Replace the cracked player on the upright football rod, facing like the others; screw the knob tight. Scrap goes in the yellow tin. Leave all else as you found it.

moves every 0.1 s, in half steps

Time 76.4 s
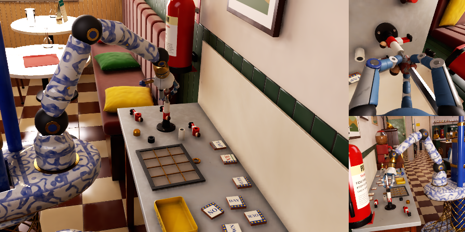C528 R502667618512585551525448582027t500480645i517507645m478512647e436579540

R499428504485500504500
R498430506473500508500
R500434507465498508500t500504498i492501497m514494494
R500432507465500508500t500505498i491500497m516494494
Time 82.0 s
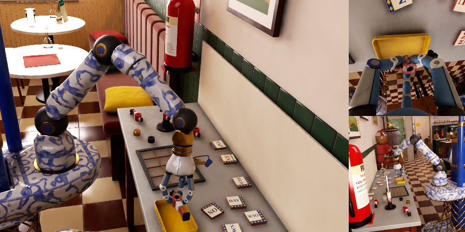C528 R514690470496597477478476405026t500481644i517508645m479512646e457590523

Rt499500500
Rt499500500
Rt499500500
Rt499500500
Rt499500500
Rt499500500
Rt499500500
Rt499500500
Rt499500500
Rt499500500
Rt499500500
R499500502t499500500
R498508506494502498500t499500500
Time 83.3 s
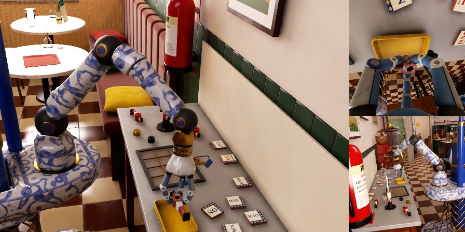C528 R514690470496597476478476406026t500481644i517508645m479512646e457591524

R499518512488506496500t499500500
R500532517485508497500t499500500
R500544517485506497500t499500500
R499550512490504498500t499500500
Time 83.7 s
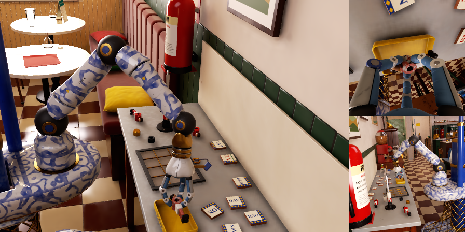C528 R514697472497594467473468409026t500481644i517508645m479512646e460592529

R499550504t499500500
R500540500t499500500
R500528500t499500500
R499514502t499500500
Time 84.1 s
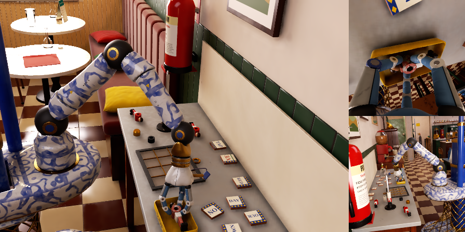C528 R514705473497594466472466410026t500481644i517508645m479512646e464596531

Rt499500500
Rt499500500i487501495
Rt499500500
Ri490501496m514496494
R498502499i496500499m505499498
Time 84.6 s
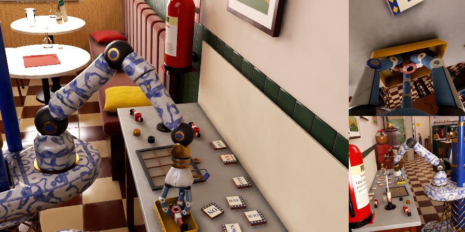C528 R514706473497594466473466410026t500481644i518507645m479512646e464596531

Ri500501500m499500500
R500502500t500498500i501501500m499500500
Rt500497500i502502500m498500500
Rt500496500i502502500m498501500
